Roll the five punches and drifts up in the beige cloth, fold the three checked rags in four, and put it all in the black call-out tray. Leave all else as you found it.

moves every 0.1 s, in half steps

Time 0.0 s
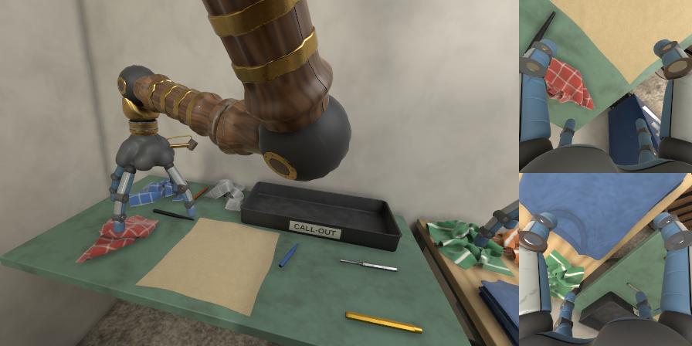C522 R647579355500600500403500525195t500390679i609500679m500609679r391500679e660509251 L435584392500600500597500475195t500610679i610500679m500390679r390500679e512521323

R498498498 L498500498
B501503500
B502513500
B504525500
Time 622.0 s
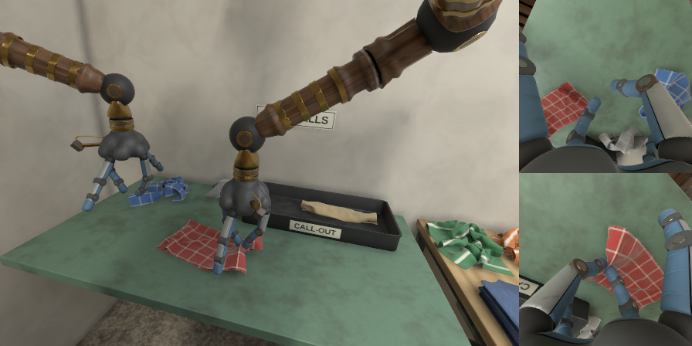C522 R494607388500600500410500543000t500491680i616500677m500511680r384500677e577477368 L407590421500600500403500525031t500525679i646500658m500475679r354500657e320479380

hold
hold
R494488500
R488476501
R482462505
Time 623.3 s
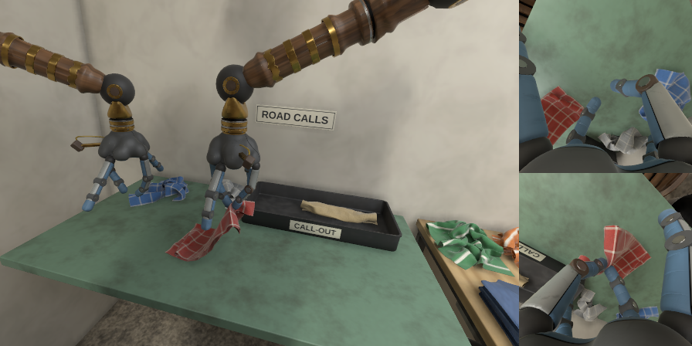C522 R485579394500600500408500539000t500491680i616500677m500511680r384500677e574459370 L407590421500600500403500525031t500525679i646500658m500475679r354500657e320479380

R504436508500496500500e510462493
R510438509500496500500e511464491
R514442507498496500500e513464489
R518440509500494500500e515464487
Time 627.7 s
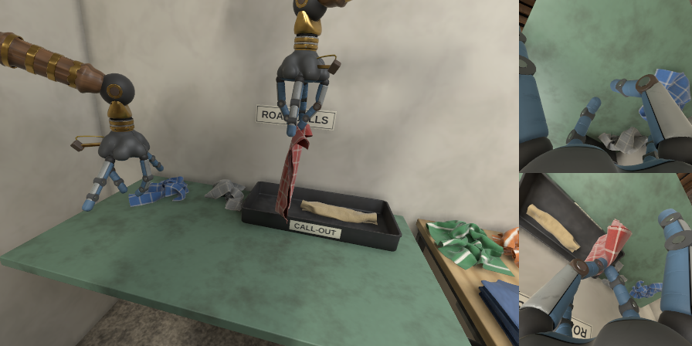C522 R527534426500600500403500526000t500491680i616500677m500511680r384500677e595435351 L407590421500600500403500525031t500525679i646500658m500475679r354500657e320479380

R542504542e495518510
R542504544e493518512
R542504544e491522516
R540504544e489524517
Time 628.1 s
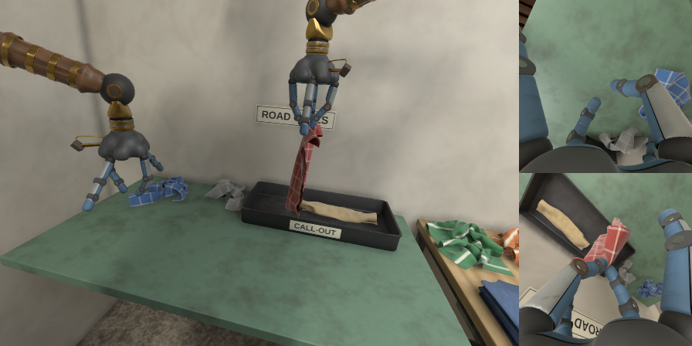C522 R536536436500600499403500526000t500491680i616500677m500511680r384500677e594439353 L407590421500600500403500525031t500525679i646500658m500475679r354500657e320479380

R538508542e487520517
R534516540
R526526536
R511540523
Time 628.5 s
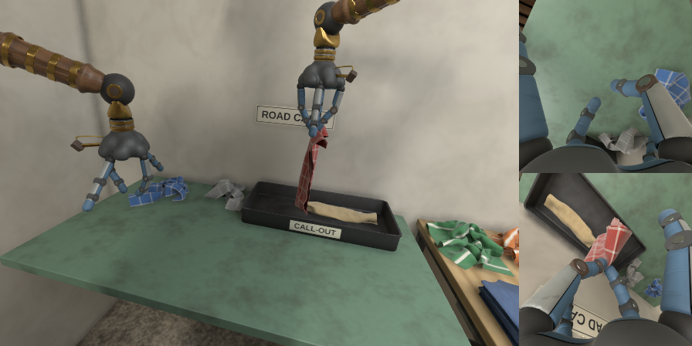C522 R543539445500600499403500526000t500491680i616500677m500511680r384500677e592444356 L407590421500600500403500525031t500525679i646500658m500475679r354500657e320479380

R497550512e483534521
R492542504
R490528499
R494512498
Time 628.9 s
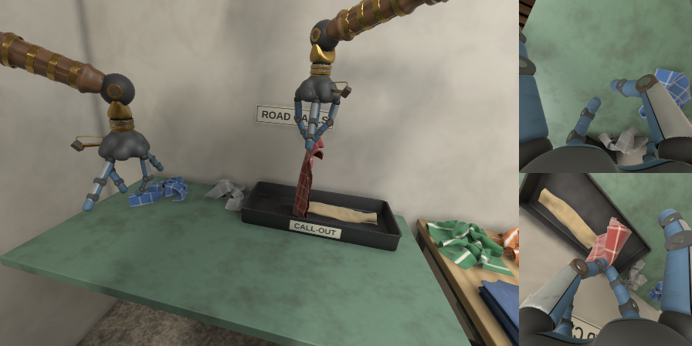C522 R542549448500600500403501526000t500491680i616500677m500511680r384500677e590450359 L407590421500600500403500525031t500525679i646500658m500475679r354500657e320479380

hold
hold
hold
R502500498
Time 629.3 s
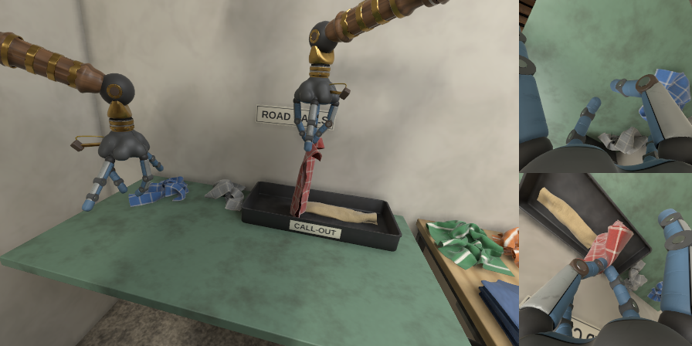C522 R542549448501600500403501526000t500491680i616500677m500511680r384500677e589450359 L407590421500600500403500525031t500525679i646500658m500475679r354500657e320479380

hold
hold
R502498496
hold
